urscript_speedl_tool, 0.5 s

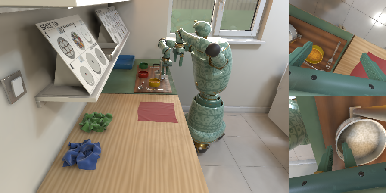R 201 619 1633, -1 100 1, -99 -1 -12, 22. L 266 437 1396, 0 100 0, 19 0 -98, 110. Base. Camera 676, 1 47 88, 100 -2 0

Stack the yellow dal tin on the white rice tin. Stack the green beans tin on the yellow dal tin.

speedl(in_tool([-0.001, -0.001, -0.054, 0.00, 0.00, 0.00]), a=5) # right
rq_move(203) # right
speedl(in_tool([-0.001, 0.001, 0.001, 0.00, 0.00, 0.05]), a=5) # left
rq_move(30) # left
set_base([0.000, 0.000, 0.000])
